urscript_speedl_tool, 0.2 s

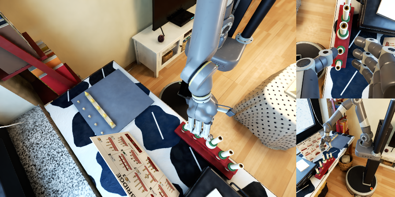R 220 564 181, 31 90 -30, -64 -3 -77, 33, tips 0 -30 176, 30 27 178, 0 27 178, -30 27 178. Base. Camera 831, -4 87 50, 100 4 0

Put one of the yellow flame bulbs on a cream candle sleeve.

speedl(in_tool([-0.261, 0.027, -0.060, 0.14, -0.20, -0.25]), a=5)
rq_move(200)
set_thumb([0.000, 0.008, 0.000])
set_index([0.000, 0.000, 0.000])
set_middle([0.000, 0.000, 0.000])
set_ring([0.000, 0.000, 0.000])
set_base([0.000, 0.000, 0.00])
